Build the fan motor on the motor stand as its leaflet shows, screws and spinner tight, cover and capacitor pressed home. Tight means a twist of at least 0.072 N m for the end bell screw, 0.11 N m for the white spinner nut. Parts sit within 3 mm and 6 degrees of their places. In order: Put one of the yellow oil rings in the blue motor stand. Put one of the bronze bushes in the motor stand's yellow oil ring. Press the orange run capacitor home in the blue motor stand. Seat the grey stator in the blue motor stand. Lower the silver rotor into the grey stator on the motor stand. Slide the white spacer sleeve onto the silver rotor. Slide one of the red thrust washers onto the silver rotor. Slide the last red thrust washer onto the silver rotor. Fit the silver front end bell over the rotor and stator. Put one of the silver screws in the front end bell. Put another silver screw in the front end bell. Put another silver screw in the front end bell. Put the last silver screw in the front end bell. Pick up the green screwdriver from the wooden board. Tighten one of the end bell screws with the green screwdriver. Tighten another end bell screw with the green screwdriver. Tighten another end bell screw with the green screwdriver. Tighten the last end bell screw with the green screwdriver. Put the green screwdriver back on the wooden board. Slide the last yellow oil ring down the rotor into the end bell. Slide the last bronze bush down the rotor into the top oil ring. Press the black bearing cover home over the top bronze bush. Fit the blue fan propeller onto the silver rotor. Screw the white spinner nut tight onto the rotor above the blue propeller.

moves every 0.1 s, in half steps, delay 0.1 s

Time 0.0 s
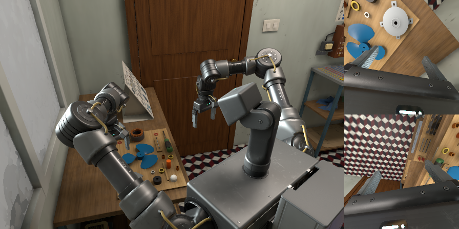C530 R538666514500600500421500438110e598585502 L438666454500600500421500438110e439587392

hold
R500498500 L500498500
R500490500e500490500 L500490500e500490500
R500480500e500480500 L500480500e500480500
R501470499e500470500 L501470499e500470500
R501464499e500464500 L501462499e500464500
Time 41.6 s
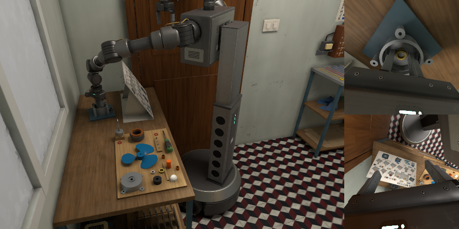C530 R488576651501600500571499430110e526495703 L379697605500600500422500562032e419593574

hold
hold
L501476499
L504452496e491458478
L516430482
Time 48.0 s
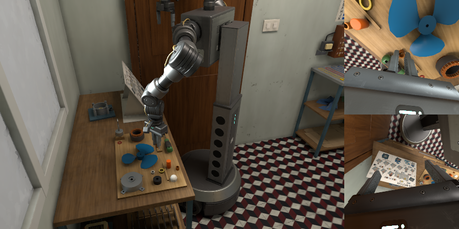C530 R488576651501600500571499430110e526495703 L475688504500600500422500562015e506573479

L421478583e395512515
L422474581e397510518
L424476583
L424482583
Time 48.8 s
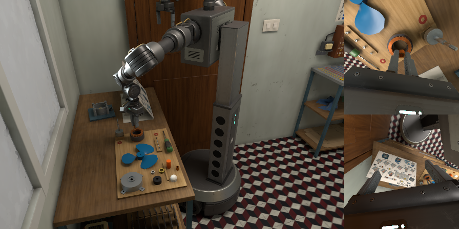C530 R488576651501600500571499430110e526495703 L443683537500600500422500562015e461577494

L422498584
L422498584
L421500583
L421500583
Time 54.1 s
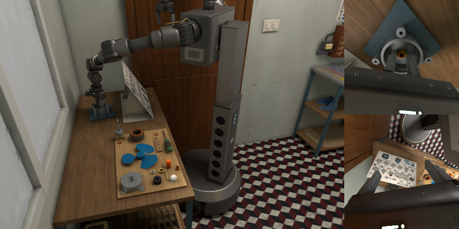C530 R488576651501600500571499430110e526495704 L379693605500600500422500562024e419588571

L543438453500502500500e500444411
L563458429500504500500
L573482417500506500500
L578502410500506497500
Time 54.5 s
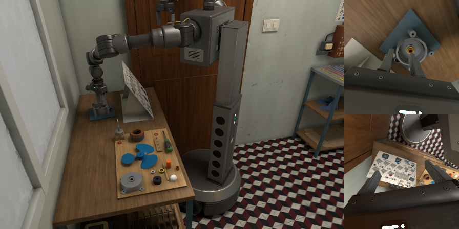C530 R488576651501600500571499430110e526495703 L389682595499600500423500564038e420580550

L576508412500506497500
L578508413
L579506412500504500500e546496402
L579504412500506500500e551494405
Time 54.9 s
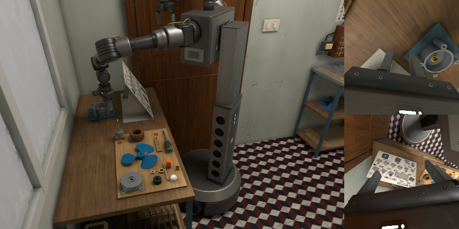C530 R488576651501600500571499430110e526495703 L406684575500600500426500567038e428580530

L579502412500506500500e555490409
L579502412500506500500
L578500413
L579500412500504497500
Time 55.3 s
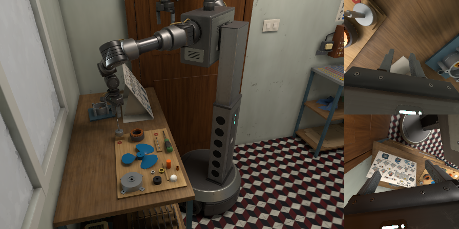C530 R488576651501600500571499430110e526496703 L420684559499600500428499570038e441578511

L578500410500506497500
L578500413
L578500413500504500500
L578500413500506500500
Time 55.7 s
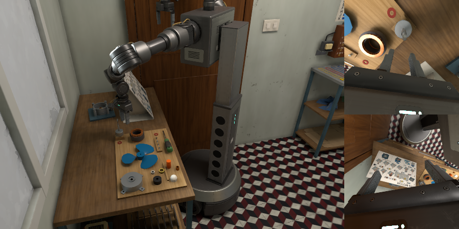C530 R488576651501600500571499430110e526496703 L435684541500600500430500572038e459577495

L579500409500506500500
L579500412500504500500e613484446
L579500412500504500500e618484452
L576500414500506500500e615484460
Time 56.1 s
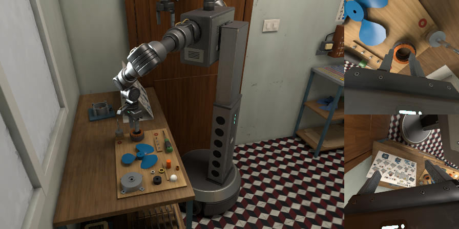C530 R488576651501600500571499430110e526496703 L451684523500600500433500574038e482574484

L576498412e612476471
L579500412500504500500e610478478
L579500412500506500500e604476487
L578500413500506500500e599478493
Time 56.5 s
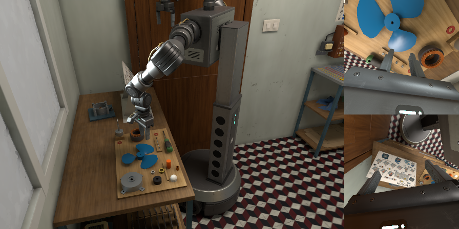C530 R488576651501600500571499430110e526495703 L467684505500600501436500577038e504569479

L578498413499506501500e596476499
L579498412e585480504
L578502413500504500500e573482506
L569510421500504500500e558494507
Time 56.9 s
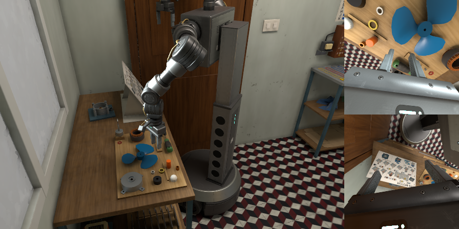C530 R488576651501600500571499430110e526496703 L485684485500600500439500579038e521565479

L558518433500504500500
L539524454
L522526474
L508518490
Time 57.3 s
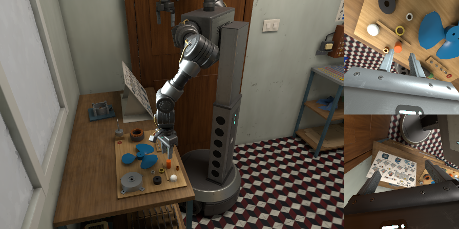C530 R488575651501600500571499430110e527496703 L493688475500600501440499580038e527567480

hold
hold
hold
hold
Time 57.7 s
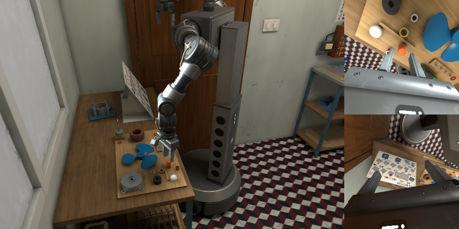C530 R488576651501600500571499430110e527496703 L494690475500600500440500580038e527567480

L500514500
L500530500
L499534501500502500500
L499526501
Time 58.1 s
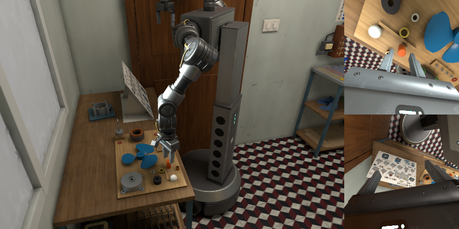C530 R488576651501600500571499430110e527496703 L494693475500600501440500580038e526571480

L500518500
L500514500
hold
hold
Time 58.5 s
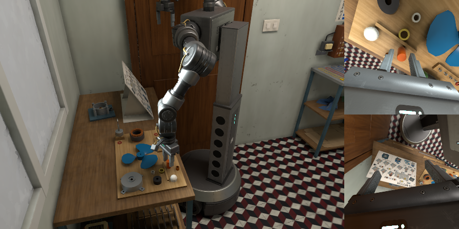C530 R488576651501600500571499430110e527496703 L494697475500600500441500581038e525574479

hold
L500500500500500500474
hold
hold
hold
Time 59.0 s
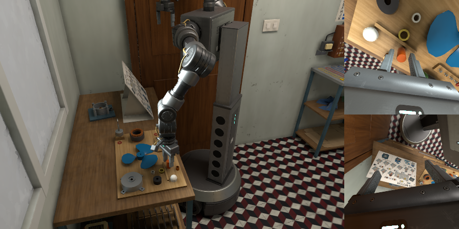C530 R488576651501600500571499430110e527496703 L493697475500600500441500581021e525574479

hold
hold
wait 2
L497480506
L488458511
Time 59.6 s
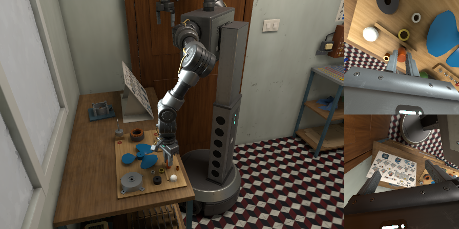C530 R488576650501600500571499430110e527496703 L493696475500600500441499581020e525573479

L466446531e489464499
L444448551500502500500e470470497
Re499498501 L425464569500504500500e448486496
L419482574500506500500e434502495
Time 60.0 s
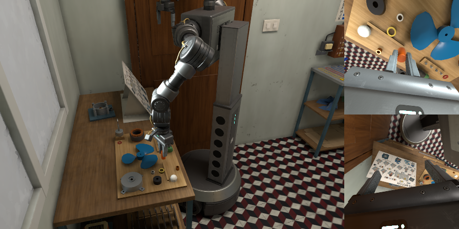C530 R488575651501600500571499430110e526495703 L483686484500600500442500581020e520566479

L416494577500506500500e419516498
L417494578500504500500e416516500
L420492581500504500500e412520504
L420486581500504500500e412516510
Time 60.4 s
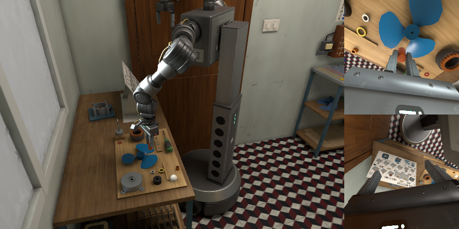C530 R488576650501600500571499430110e526495703 L467685500500600500445500583020e503570479

L424480580500506500500e410512514
L425476581e411512518
L427478583500504500500e408514524
L425482584500504500500e404518531
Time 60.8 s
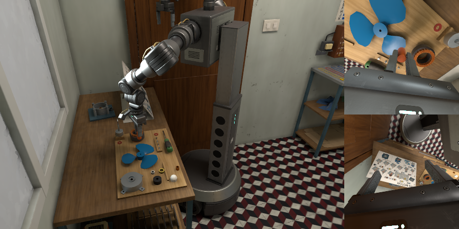C530 R488576651501600500571499430110e526495703 L451681516500600500447500585020e485572483

L427486586500506500500
L428486587500506500500
L432484589500506500500
L432482592500504500500
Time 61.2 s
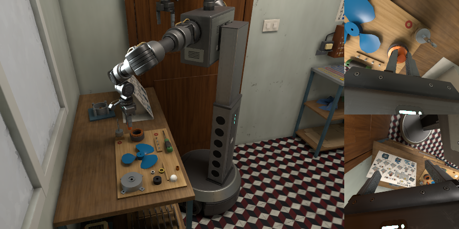C530 R488576651501600500571499430110e526495703 L437678533500600500451500587020e465575491

L435486592500504500500
L436490593500506500500
L436496593500506500500
L437500595500506500500e415504582
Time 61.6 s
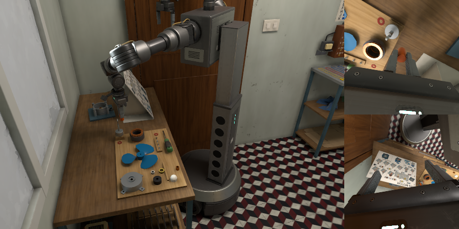C530 R488576651501600500571499430110e526495703 L423676552500600500454500589020e447577505

L440504598e419502590
L441502599500504500500
L446500598500506500500
L447500599501506501500
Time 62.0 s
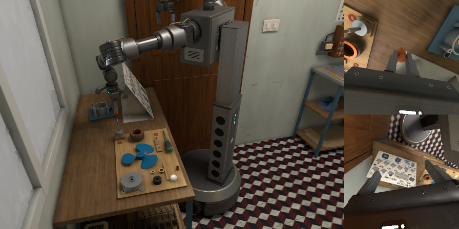C530 R488576651501600500571499430110e526495703 L412676572501600500457501590020e432578523

L448500601501506501500
L453500603500506500500
L454498604500506500500e458498606
L455502603
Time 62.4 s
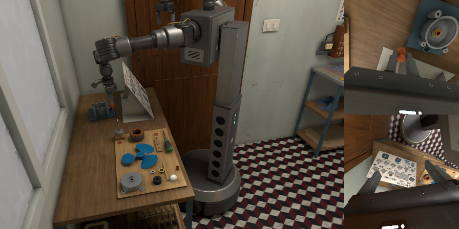C530 R488576651501600500571499430110e526495703 L402676593501600500461500592020e422579543

L459514597500504503500
L468532586500504503500
L480544559501504501500
L490550531
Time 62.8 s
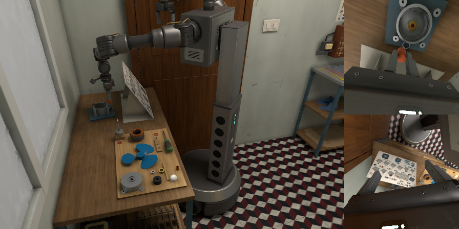C530 R488576651501600500571499430110e526495703 L395682610500600500463500593020e419583562

L495540507
L499528501
L500516500
L503512500
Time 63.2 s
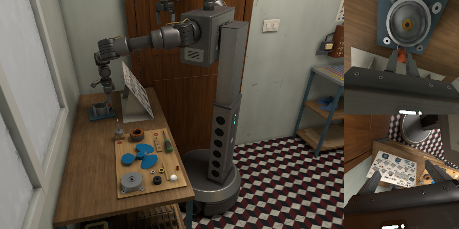C530 R488576650501600500571499430110e526495703 L394688611500600500463500593020e419587565

L500510500
L500510500
hold
hold
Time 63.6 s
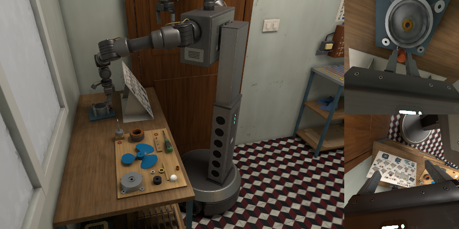C530 R488576651501600500571499430110e526495703 L394690611500600500463500593020e419589565

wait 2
L500502500
L500506500
L500510500
L501512501
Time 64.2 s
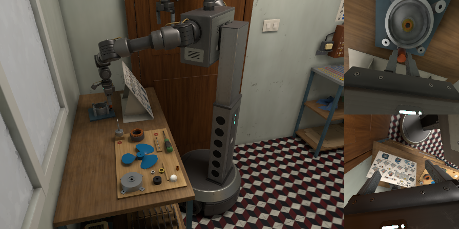C530 R488576651501600500571499430110e526495703 L394691611500600500463500593020e419589566

L501510501
L500506500
L500504500
L500506500
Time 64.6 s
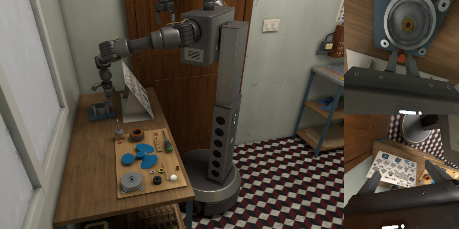C530 R488576651501600500571499430110e526495703 L394693611500600500463500593020e419590566

L500510500
L500498500
hold
hold
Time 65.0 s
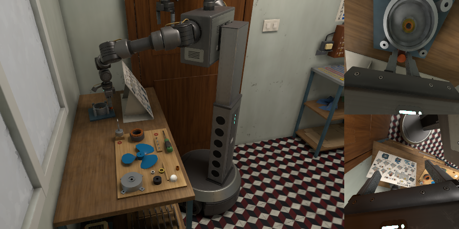C530 R488576651501600500571499430110e526495703 L394693611500600500463499593020e419590566

hold
hold
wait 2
L501502501
hold
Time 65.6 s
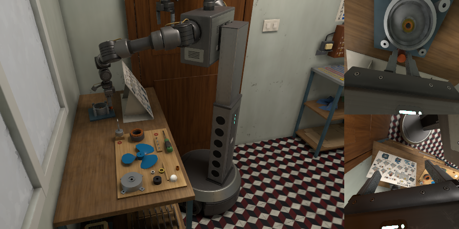C530 R488576651501600500571499430110e526495703 L394693611500600500463500593020e419591566

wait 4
L500500500
hold
hold
L501500499
hold
hold
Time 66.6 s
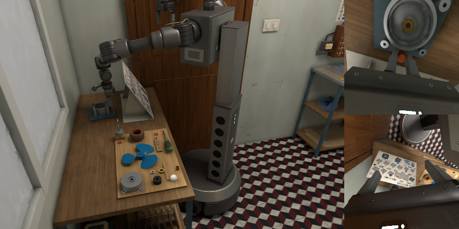C530 R488576651501600500571499430110e526495703 L394693611500600500463500593020e419591566

L503500500
hold
L503500503499500499500
hold
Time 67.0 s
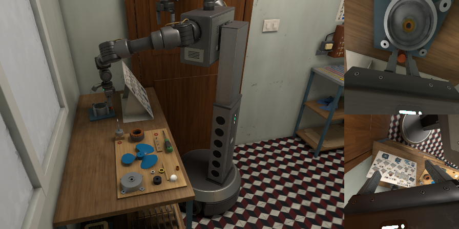C530 R488576651501600500571499430110e526495703 L394693611500600500463500593020e419591566

L501500501
L501502501
hold
L501504501
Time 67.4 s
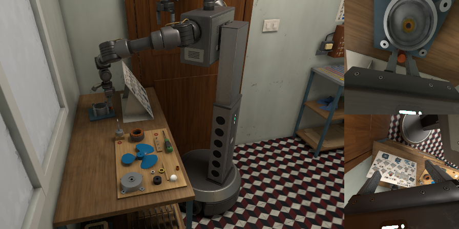C530 R488576651501600500571499430110e526495703 L394694611500600500463500593020e419591567

L501504501
L501508501
L501508501
L501510501
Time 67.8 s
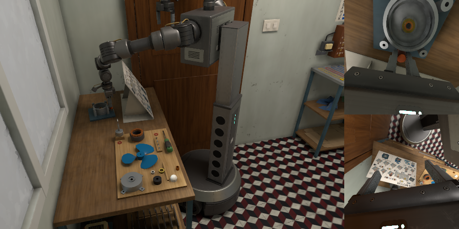C530 R488576651501600500571499430110e526495703 L394695611500600500463500593020e420592567

L501510501
L501508501
L500500500
hold
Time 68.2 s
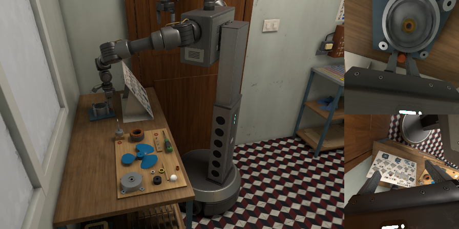C530 R488576651501600500571499430110e526495703 L394696611500600500463500593020e420592568

hold
hold
hold
hold
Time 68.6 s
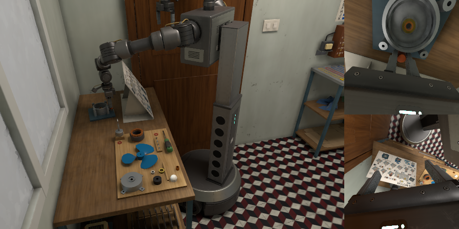C530 R488576651501600500571499430110e526495703 L394696611500600500463500593020e420592567

hold
L501504501
L501506501
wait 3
L503512500
L503518500
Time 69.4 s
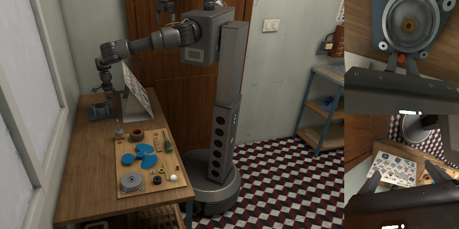C530 R488576651501600500571499430110e526495703 L394696611500600500463500593020e420592568

L503522500
L503526500
L503520500
L503512500
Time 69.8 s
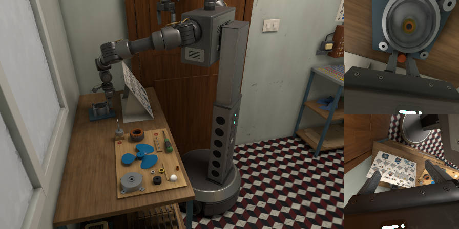C530 R489575650501600500571499430110e526495703 L394696611499600500463500593020e420593568

L503506500
L503500500
hold
hold
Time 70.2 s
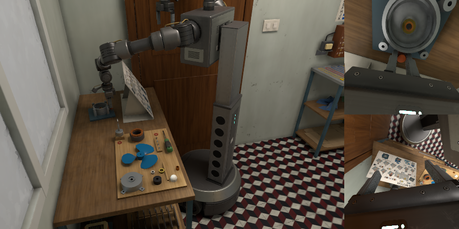C530 R488576651501600500571499430110e526495703 L394696611500600500463500593020e420593567

hold
L501500501500500500510
L501500501500500500508
hold
